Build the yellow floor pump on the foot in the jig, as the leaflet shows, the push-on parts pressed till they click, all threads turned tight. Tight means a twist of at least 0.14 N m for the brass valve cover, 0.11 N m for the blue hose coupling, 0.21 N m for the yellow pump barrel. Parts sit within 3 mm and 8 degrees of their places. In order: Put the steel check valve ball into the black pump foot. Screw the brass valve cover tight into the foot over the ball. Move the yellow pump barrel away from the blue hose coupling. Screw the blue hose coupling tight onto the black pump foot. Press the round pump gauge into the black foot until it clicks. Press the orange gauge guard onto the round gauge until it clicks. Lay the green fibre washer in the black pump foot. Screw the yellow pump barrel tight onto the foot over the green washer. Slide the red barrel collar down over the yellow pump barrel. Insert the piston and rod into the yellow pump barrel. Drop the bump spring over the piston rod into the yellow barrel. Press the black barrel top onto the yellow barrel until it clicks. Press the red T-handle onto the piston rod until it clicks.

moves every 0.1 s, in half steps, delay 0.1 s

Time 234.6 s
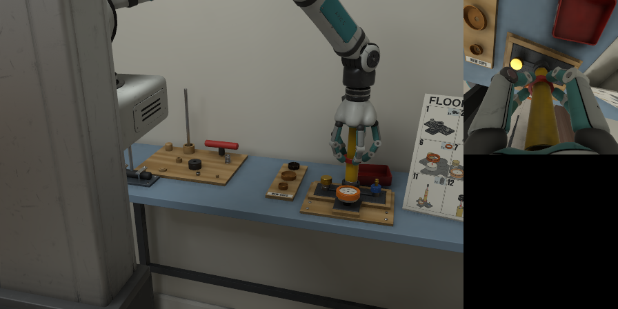C522 R573620531500600500560500420042t500472647i528491647m518524647r483524647l472491647e505495486

R498486499500500500500t500499501i501500500m500501500r499500500l499500500
R498470499500498500500t500499500m501501500r499501500
R498442499t500495499i504499499m503503499r497504499l496498499
R496420498500498500500t500495499i504498499m503504499l496498499
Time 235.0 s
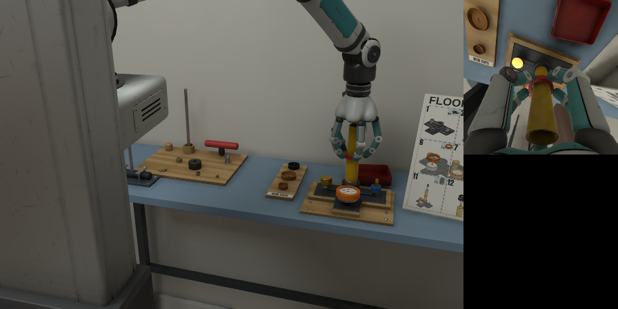C522 R573616531500600500561500421046t500470647i529491647m518526647r482525647l471491647e505493486

R496394500m502502500r498502500l497499500
R492382503
R477386513500496500500
R458402525500490500500
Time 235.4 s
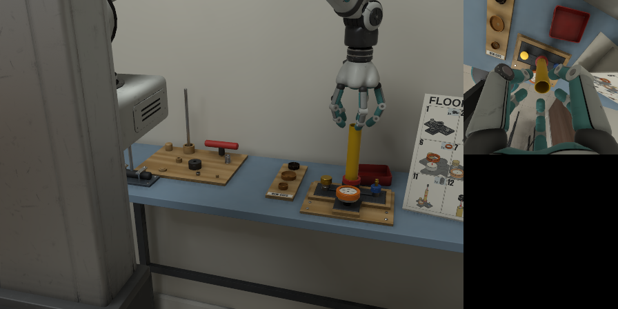C522 R572593532500600500562500421053t500466646i533489646m521528647r479528647l467489647e500480483

R434424545500486500500
R413444559499482502500
R400466567499480502500
R396482570500478500500
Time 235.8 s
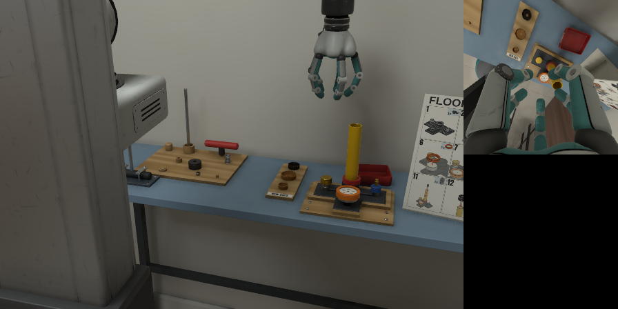C522 R557579543500600500570500429053t500466646i533489646m521528647r479528647l467490647e490469484

R394496569500476500500
R394502569499476502500
R396504570499474502500
R396504570502474501500
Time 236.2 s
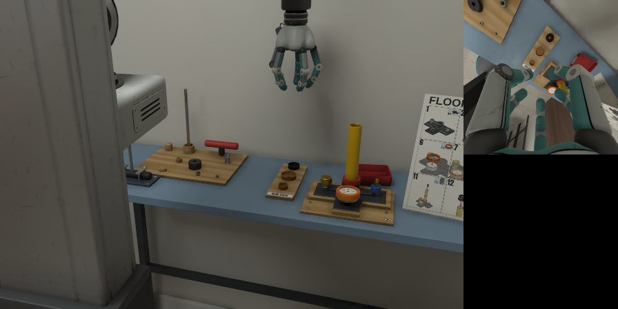C522 R535578559500600499582500442053t500466646i533489646m521528647r479528647l467490647e479464490

R396504570502474501500
R396504570502474501500
R396504570500472500500
R396504570500474500500
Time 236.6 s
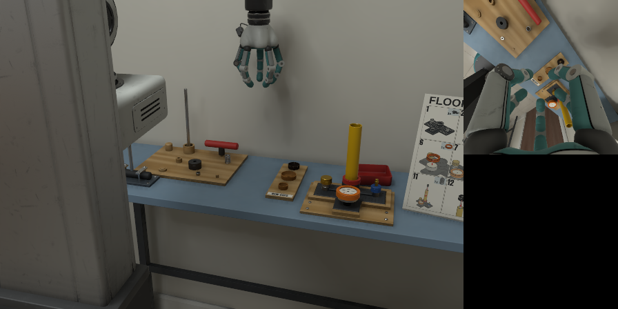C522 R512579575500600500592500460053t500466646i533489646m521528647r479528647l467490647e470465497

R396506570502476501500
R396504570502476501500
R397506568501476503500
R397506568501478503500
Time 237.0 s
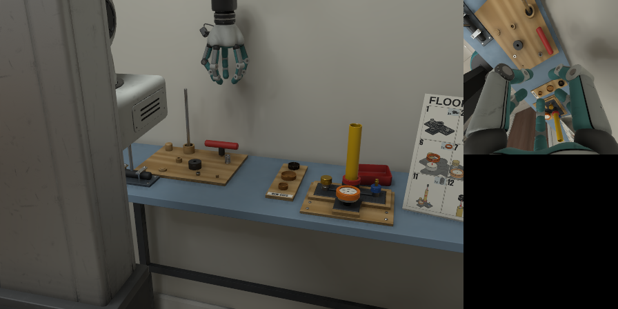C522 R490581591500600500597499478053t500466646i533489646m521528647r479528647l467490647e460469505

R399510569500482500500
R401514568500484500500
R413520559502490501500
R431522546502494501500
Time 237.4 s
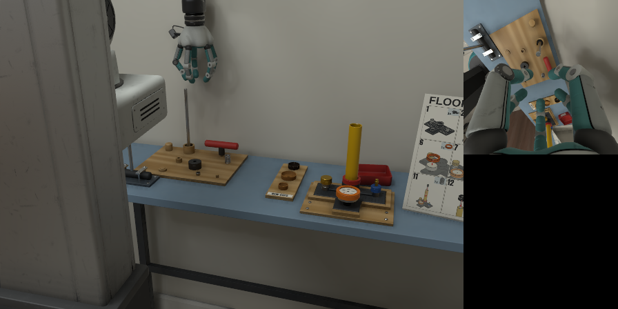C522 R468584606500600499600500491053t500466646i533489646m521528647r479528647l467490647e451478514

R459522526
R481520510
R495512502
hold
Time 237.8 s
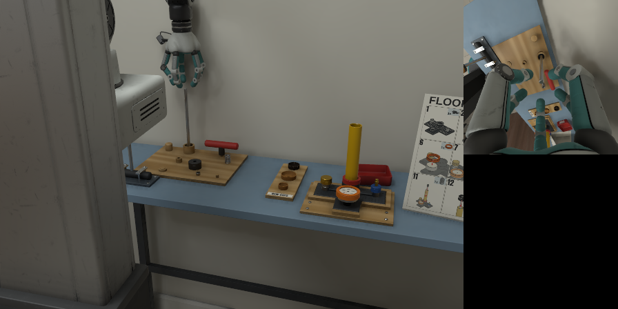C522 R460589612500600499600500493053t500466646i533489646m521528647r479528647l467490647e447485519

R501498498
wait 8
R505498496
R506498497
hold
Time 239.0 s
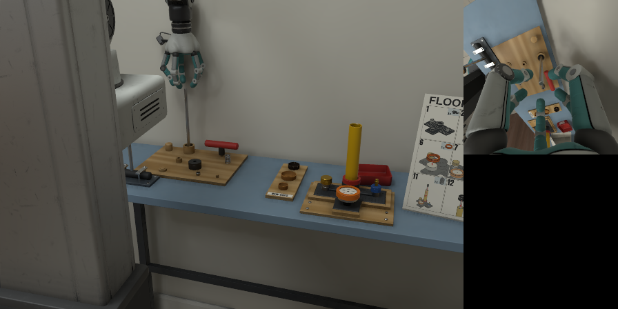C522 R460589612500600500600500493053t500466646i533489646m521528647r479528647l467490647e447486519

hold
hold
R502506496t500503500i498501500m498497500r503497500l504501500
R502520496t500506500i494502500m495494500r505494500l507502500
R504536497t500509501i491503501m494492500r506492500l510503500
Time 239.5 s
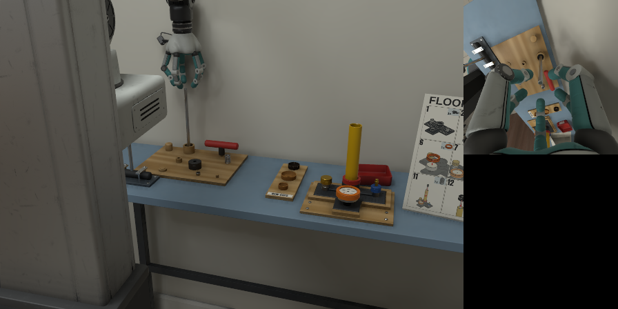C522 R461590612500600500600500493052t500466646i532489646m520527647r480527647l468490647e447486519

R503544499t500511501i490503501m493491500r507491500l511503500
R501538498t500506500i490503500m496495500r503495500l506502500
R500526496t500505499i494502499m496495499r504495499l506502499
R502510496t500503499m498498499r502497499l503501499
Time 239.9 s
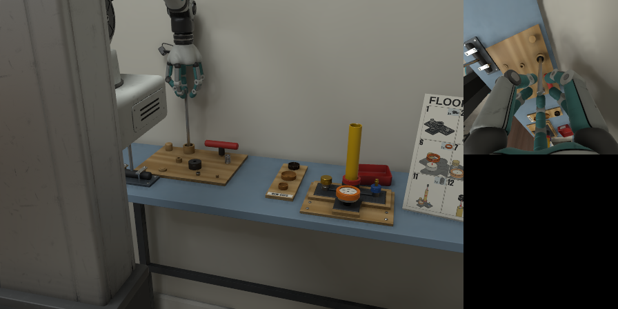C522 R461598612500600500600500493030t500478647i522493647m514519647r487518647l479493647e447491521

R502502496t500506498i495502497m496494497r504494497l507502497
Rt500501500i499500500m500499500r500499500l501500500
Rt500502499i496501498m498497498r502497498l504501498
Rt500500501i501500501m501501501r500501501l499500501
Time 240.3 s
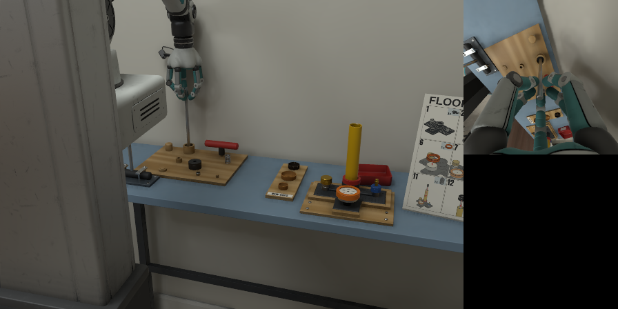C522 R461600612500600500600500493019t500482646i517494645m510514645r490513645l484495645e447492521

Rt500503501i498501501m498498501r502498501l502501501
R501498498500502500500t500503501m499499502
Rt500505500i496501500m498497500r502497500l504501500
R502498496502502501500t500505500i495501500m497496500r503496500l505502500
R502498496502502501500t500505500i495501500m497496500r503496500
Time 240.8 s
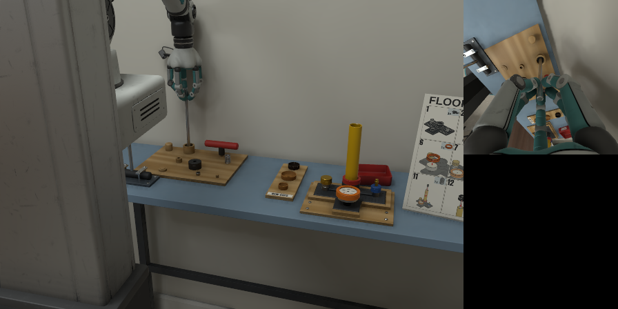C522 R461600612500600500600500492013t500486647i515495646m509512647r492512646l486495646e447492521

R502496496500502500500t500505500i495502500m497496500r503496500l505502500
R501486498i495502500m497495500r503495500l506502500
R501470498t500500499i494502499m499499499r500499499l506502500
R502446496t500504498i495501497m497496497r503495497l505501497
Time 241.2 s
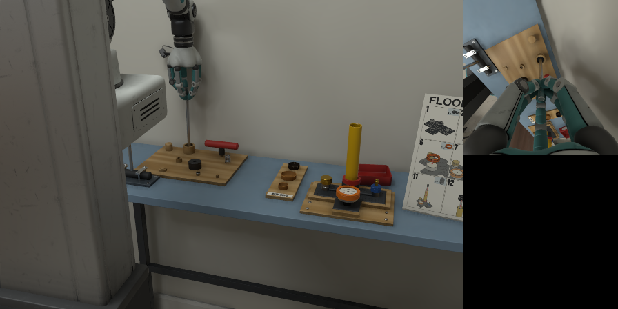C522 R461598612500600500600500490008t500489648i511496648m507510648r493510648l489497648e447491521

R505428494t500508496i491503494m494492494r506491494l509503494
R520422483t500511494i487504491m491488491r509488491l513505490
R541428469
R568434452
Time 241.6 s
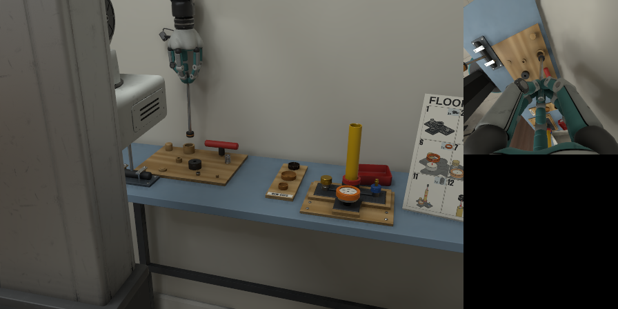C522 R464584610500600500600500491005t500491647i510497647m507509647r494509647l491497647e448483518

R589440438m492489492
R599448430
R601456426
R604462425
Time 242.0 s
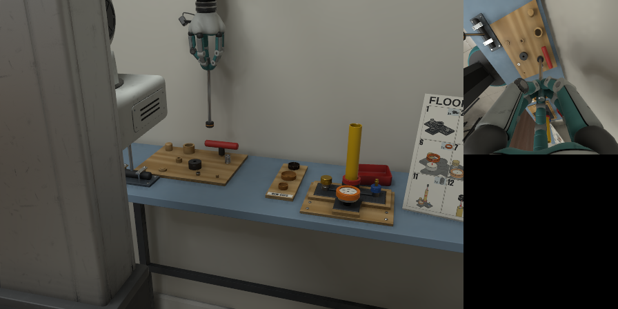C522 R482572597500600500600500490005t500491647i510497647m507509647r494509647l491497647e454470508

R604464425
R603464427
R603464427500498500500
R602464425
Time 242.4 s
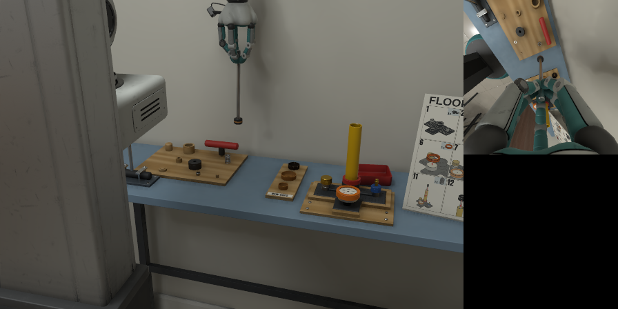C522 R504565581500600500600500491005t500491647i510497647m507509647r494509647l491497647e462462498

R602464425
R601464426
R603464427
R603464427
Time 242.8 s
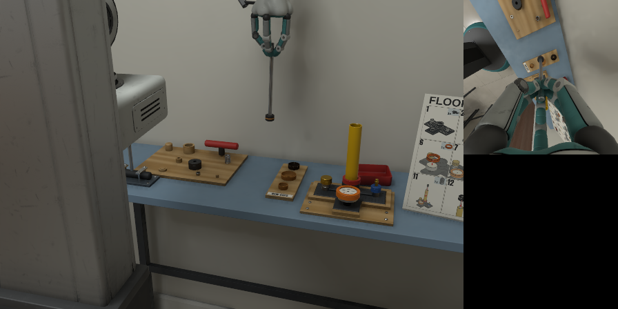C522 R526558565499600501600501491005t500491647i510497647m507509647r494509647l491497647e470457489

R601466426498498499500
R601466426
R601466426
R601470426
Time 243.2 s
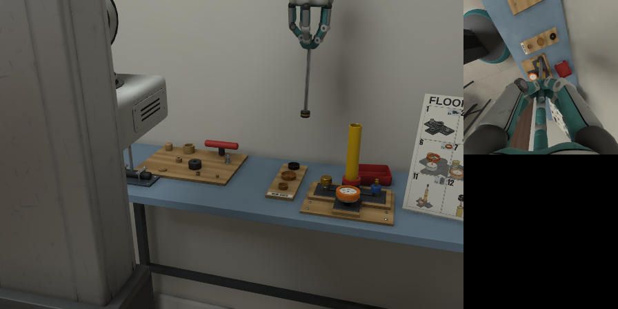C522 R548550549499600500600501492005t500491647i510497647m507509647r494509647l491497647e478457482

R600474428
R589482436
R572494447
R545506465
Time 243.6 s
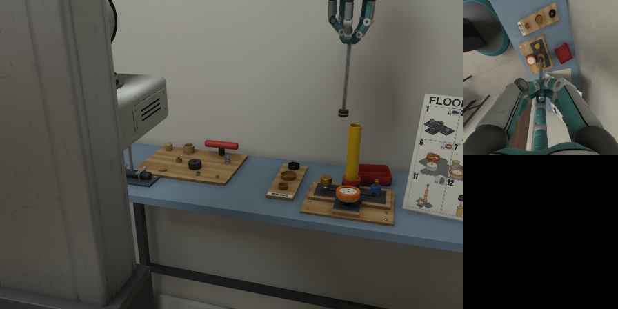C522 R569546535499600500600501492005t500491647i510497647m507509647r494509647l491497647e487461477

R522512480t500509495i487505492l512503492
R505508491
hold
hold
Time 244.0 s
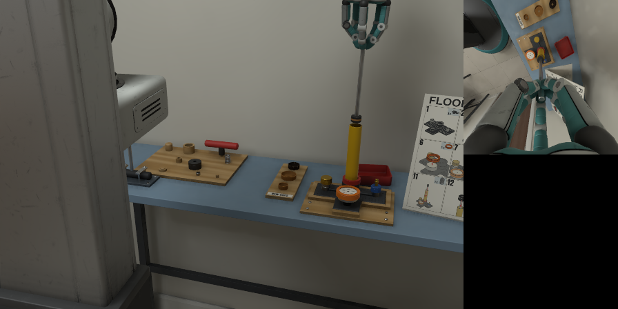C522 R574548531499600500600501492005t500491647i510497647m507509647r494509647l491497647e491464476

hold
R498498499
hold
hold
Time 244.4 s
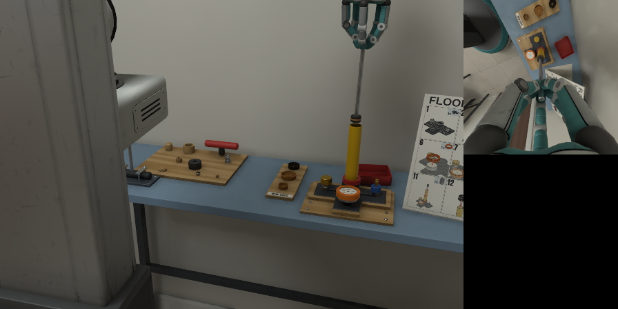C522 R574549531500600500600500492005t500491647i510497647m507509647r494509647l491497647e491464476

hold
hold
hold
hold
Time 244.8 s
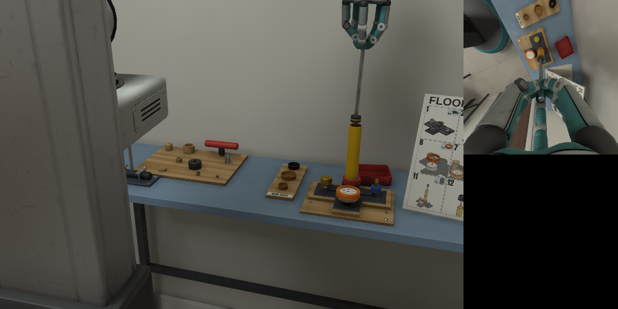C522 R574549531500600500600500492005t500491647i510497647m507509647r494509647l491497647e491464476

R494496499
hold
hold
hold
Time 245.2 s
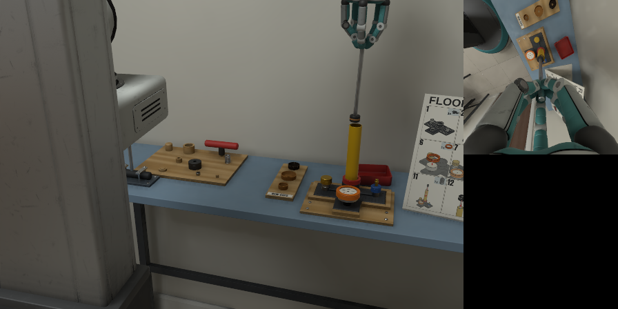C522 R573548531500600500600500492005t500491647i510497647m507509647r494509647l491497647e490463476

hold
R498502499
R501506498
R501508498
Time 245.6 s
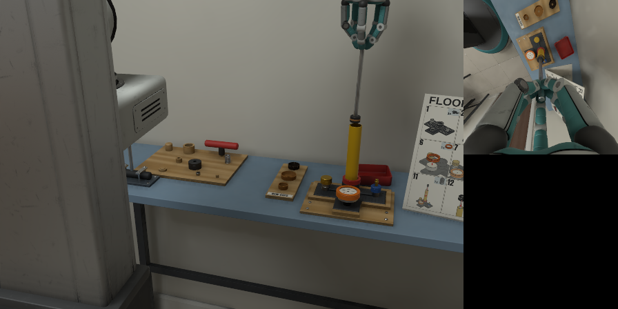C522 R573549531500600500600500492005t500491647i510497647m507509647r494509647l491497647e491464476

R499508497
R496508498
R496508498
R498508499
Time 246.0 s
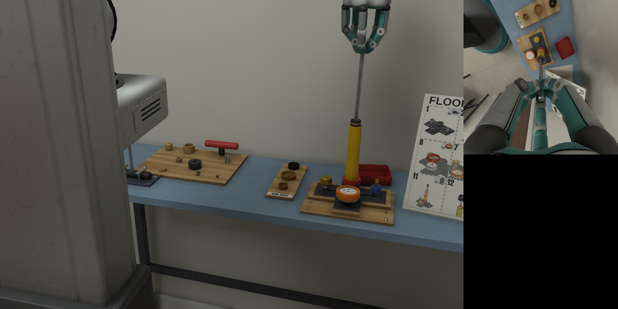C522 R574551531500600500600500492005t500491647i510497647m507509647r494509647l491497647e491464476

R498508499
R498508499
R496508498i487504491l512504492
R496508498
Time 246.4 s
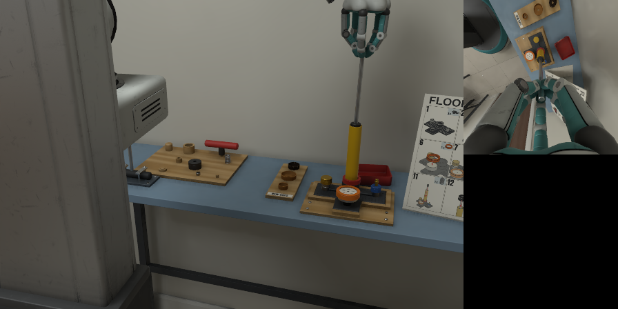C522 R574554531500600500600500492005t500491647i510497647m507509647r494509647l491497647e492465477

R497506496
R499504497
hold
hold
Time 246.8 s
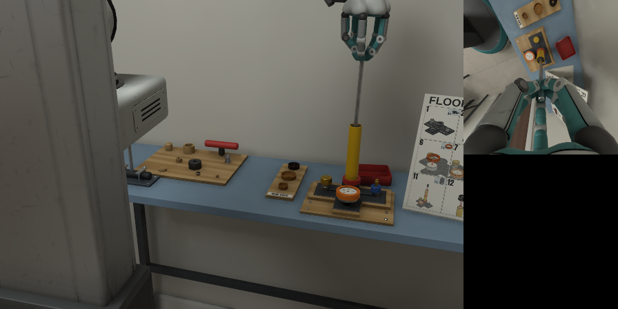C522 R574555531500600500600500492005t500491647i510497646m507509647r494509647l491497646e492465477

R496496498
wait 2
R496508498
R496522498
R496544498501500498500
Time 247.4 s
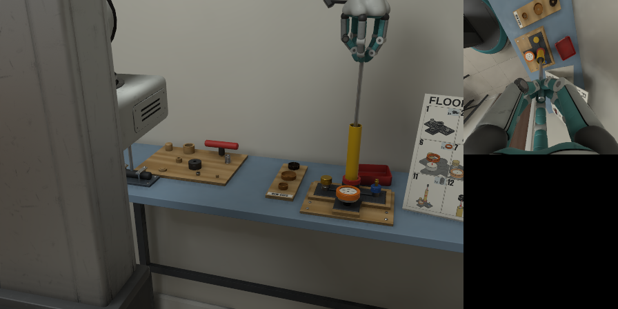C522 R574557531500600500600500492005t500491647i510497646m507509647r494509647l491497646e492465477

R495564497
R493578496502500496500
R493584496
R495584497
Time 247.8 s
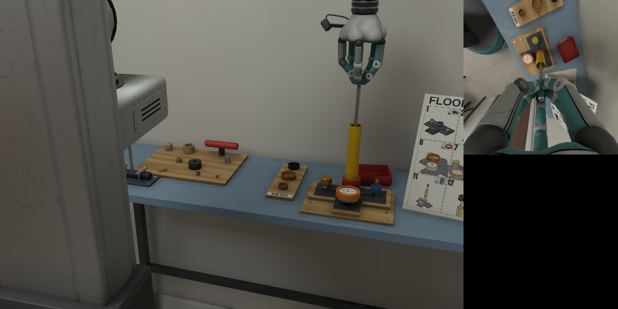C522 R573572531501600500600499492005t500491647i510497646m507509647r494509647l491497646e494468478

R498584499
R498570499
R496554498
R496534498
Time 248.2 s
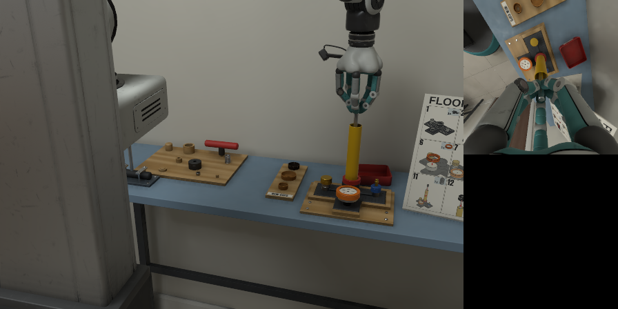C522 R573589531501600500600499492005t500491647i510497646m507509647r494509647l491497646e498475481

R496520498
R498508499
hold
hold
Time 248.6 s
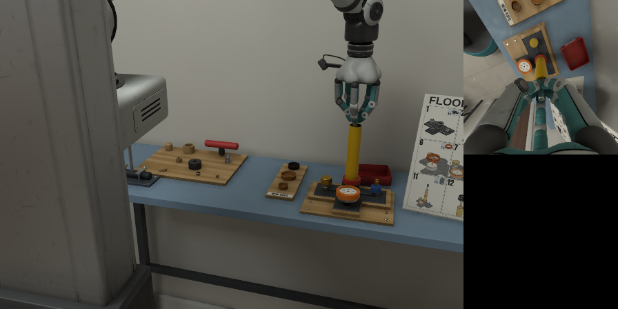C522 R573593531501600501600499492005t500491647i510497646m507509647r494509647l491497646e499478482

Rt500499500i499501499m499499499r501499499l500500499
Rt500497500i502499500m501502500r499502500l498499500
Rt500497500i502499500m501502500r499502500l498499500
Rt500496500i505498502m501502500r499502500l498499500
Rt500496500i505498502m502502500r499502500l498499500
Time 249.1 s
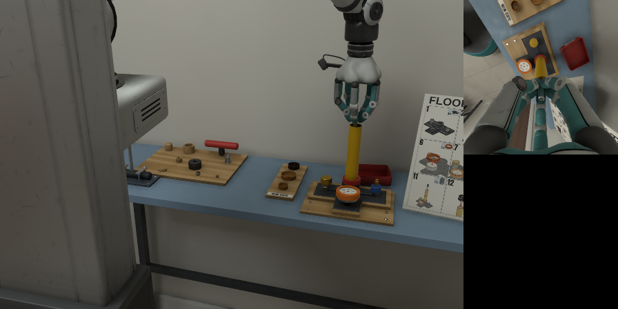C522 R573593531501600501600499492010t500487647i513496647m508511647r493511647l488496647e499478482

Rt500496500i506498502r498502500l498499500
Rt500496500i506498502m502502500l498499500
Rt500496500i506498502r498502500l498499500
Ri506498502m501502500l498499500
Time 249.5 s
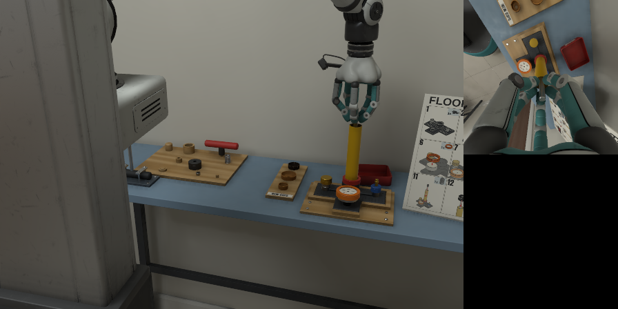C522 R573593531501600501600499492017t500482647i519493649m510513647r491513647l486495646e499478482

Ri506498502m501502500r498502500l498499500
Ri506498502m501502500l498499500
Ri506498502m502502500r499502500l498500500
R496496498i513496502r499502500l496499500
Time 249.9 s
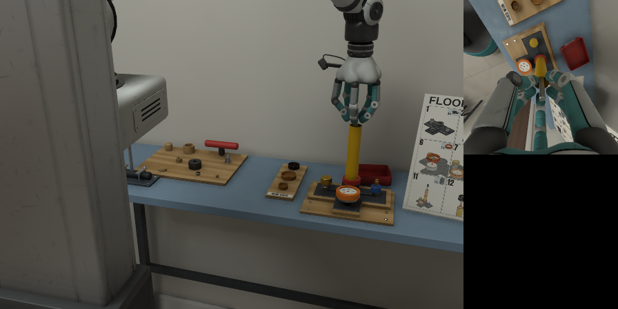C522 R573593531501600501600499492022t500480647i526491652m511515647r489515647l484494646e499478482

R498486499i512496502m501501500
R498470499i512496501
R496450500i512496501
R489438503i511497500
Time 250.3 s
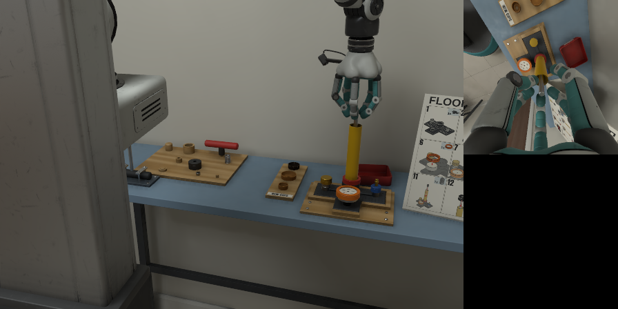C522 R573589531502600501600498492024t500480647i540487654m512516647r488516647l481494646e498477481

R472448515500502500500i511497500
R454472528500504500500i511497499
R431502546500508500500i510497499
R416524558499510502500i510497498
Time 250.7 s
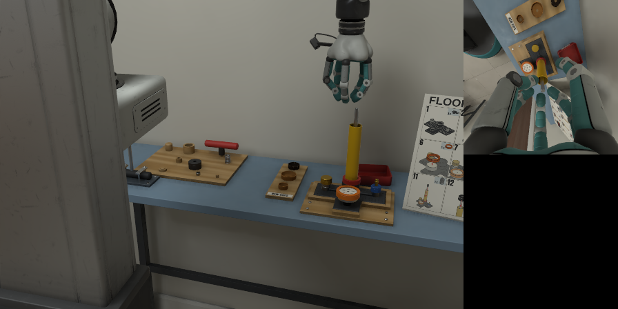C522 R566581536502600501599498490024t500480647i553483654m512516647r488516647l480494646e493470481

R407544562499514502500i510496498
R407554562500516500500i511496498
R407558562500518500500i511496497
R407558562502518501500i511497497
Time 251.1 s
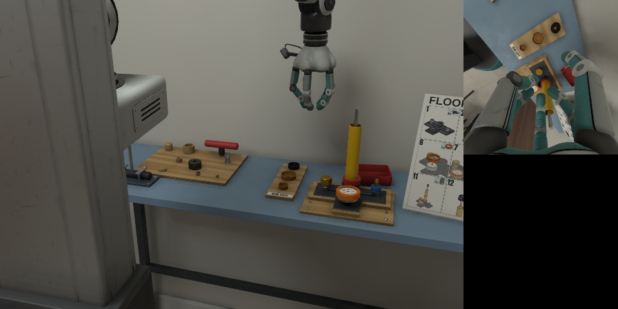C522 R547591550501600500598499479024t500480647i566479652m512516647r488516647l480494646e487470489

R407558562502518501500i510497497
R407558562502520501500i509497497
R409558563502520501500
R409558563502518501500
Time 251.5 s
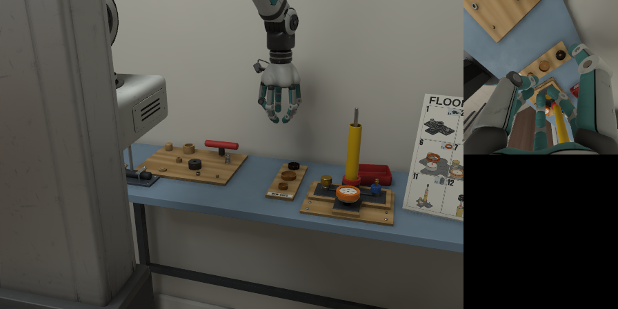C522 R527604564501600500594499465024t500480647i577475648m512516647r488516647l480494646e481475499

R407558562500518500500
R407560562500516500500
R410562561502514501500
R416564558502512501500
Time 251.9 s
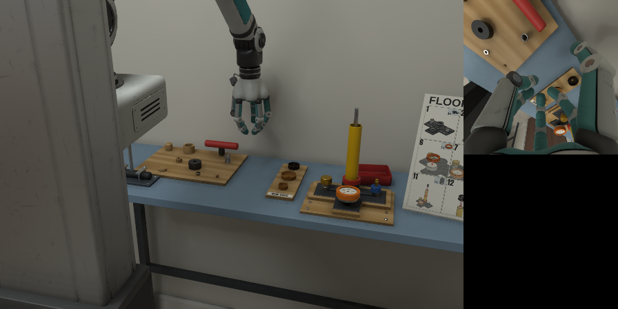C522 R507617578501600499589499454024t500480647i579474647m512516647r488516647l480494646e473485510

R428560548502510501500
R445556537502506501500
R467544521
R485530508
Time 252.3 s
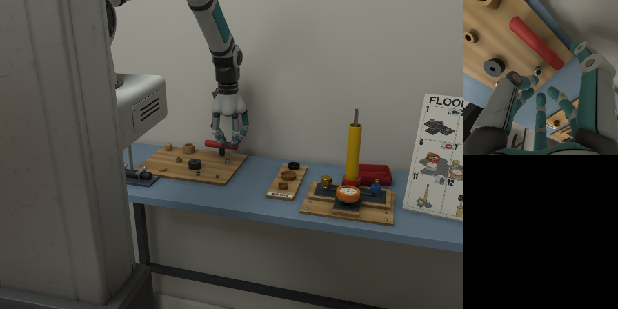C522 R493631588501600500586499448024t500480647i579474647m512516647r488516647l480494646e466497518

R496512503
hold
hold
hold
hold
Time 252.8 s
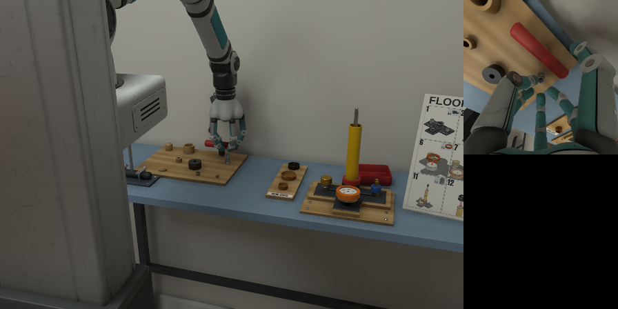C522 R492634589500600500586500448024t500480647i579474647m512516647r488516647l480494646e465501519

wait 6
R503498499
hold
hold
hold
R502506496
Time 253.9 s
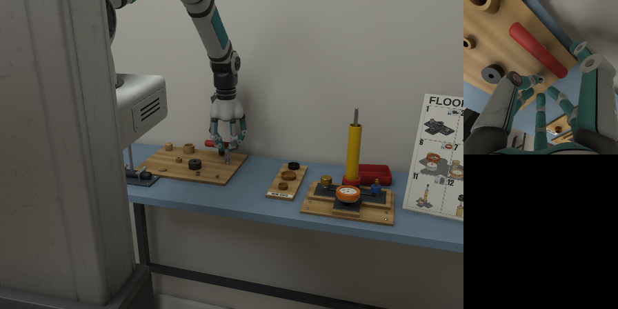C522 R492634589500600500586500448024t500480647i579474647m512516647r488516647l480494646e466501519

R502516496
R501528498
R501536498
R501532498
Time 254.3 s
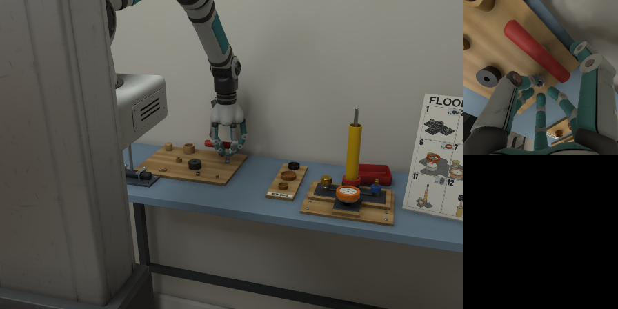C522 R493638589500600500586500448024t500480647i579474647m512516647r488516647l480494646e466504520

R501520498
R501508498
hold
hold
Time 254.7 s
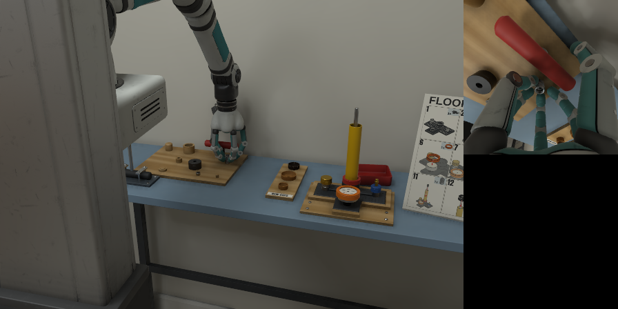C522 R493642589500600500586500448024t500480647i579474647m512516647r488516647l480494646e466508521

hold
Rt500507500m497496500r503496500l504501500
hold
Rt500506500l504501500
Rm497496500r503496500l504502500
Rt500505499l504502500
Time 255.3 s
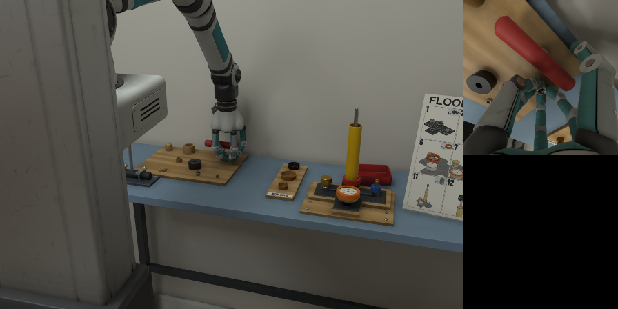C522 R493642589500600500586500448016t500486648i579474647m510513647r490514647l484494647e466508521

Rt500507497m497497500l504502500
Rt500508495m496496499r503495498
Rt500509494m495495498r504493497l504501500
Rt500508493m494492495r505492495l505501499
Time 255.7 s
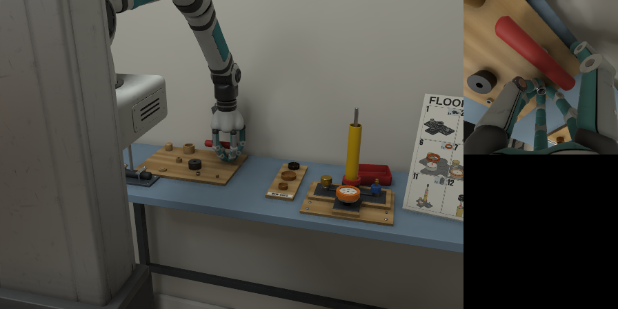C522 R493642589500600500586500448014t500488647i579474647m509513649r491513649l486496648e466508521

Rt500508494m495492495r505491495l507501498
hold
hold
R500488500t500501502m497496497r503495497l500500499
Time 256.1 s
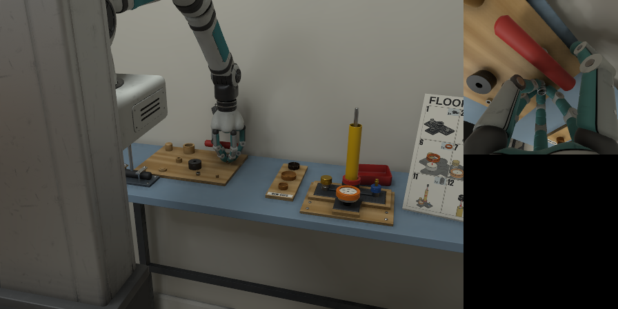C522 R493642589500600500586500448013t500488645i579474647m509513649r491513648l487495648e466508521

R501474498t500505500m496494496r504493496l498500499
R499454497t500507499m495493496r504492496l497500500
R499440497t500509497m493493495r505491495l500502498
R501446498t500510496l503502498
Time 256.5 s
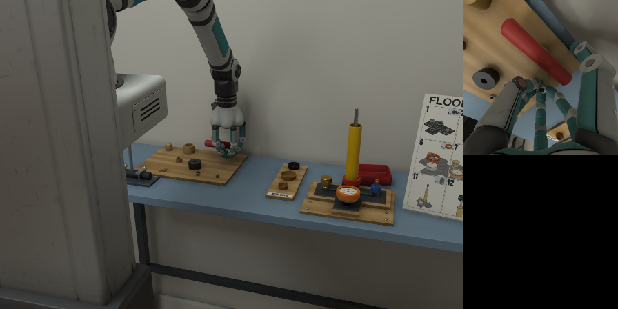C522 R493637589500600500586500448013t500486648i579474647m509512648r491512648l485495648e466504520

R501464498499500502500t500511493m493493495
R499484497
R501494498
hold
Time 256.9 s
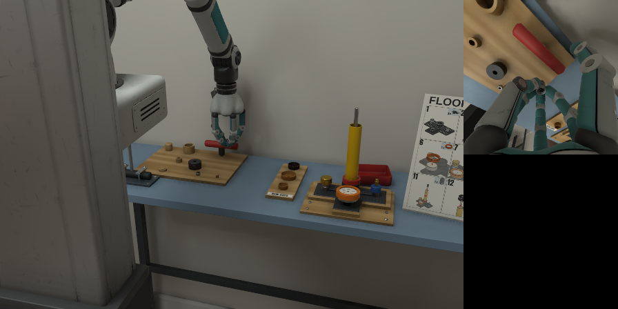C522 R492629589500600500586500448013t500487648i579474647m509512648r491512648l485496647e466498519

hold
R505486496t500502499m499498498r502498498l502500499
R509474491i497501499
R525458482m498498499r502498499
